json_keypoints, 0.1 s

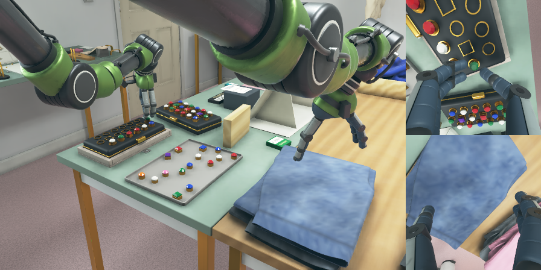R 723 -21 160, 18 6 -98, 91 -39 15, 126, tips 0 -75 146, 12 74 147, -12 74 147. L 575 599 85, 0 -1 -100, 18 98 -1, 20, tips 0 19 145, 12 -18 147, -12 -18 146. Camera 108 -409 503, 52 74 -42, 82 -57 -1
{"right": {"points": [700.6, -28.2, 277.9, 656.4, 7.2, 149.3, 789.1, -49.8, 171.0], "thumb": [0.0, -74.8, 145.6], "index": [11.5, 73.6, 146.7], "middle": [-11.5, 73.6, 146.7]}, "left": {"points": [574.8, 601.1, 205.0, 578.6, 619.2, 84.7, 571.4, 579.5, 85.3], "thumb": [0.0, 19.1, 145.2], "index": [11.5, -18.3, 146.7], "middle": [-11.5, -18.3, 146.4]}}

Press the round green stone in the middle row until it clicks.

{"right": {"points": [700.5, -28.2, 278.0, 656.3, 7.3, 149.4, 789.1, -49.7, 171.1]}, "left": {"points": [573.9, 594.7, 204.0, 575.0, 602.3, 82.5, 567.9, 563.0, 86.7], "thumb": [0.0, 19.3, 145.2], "index": [11.5, -17.8, 145.9], "middle": [-11.5, -17.6, 146.1]}}
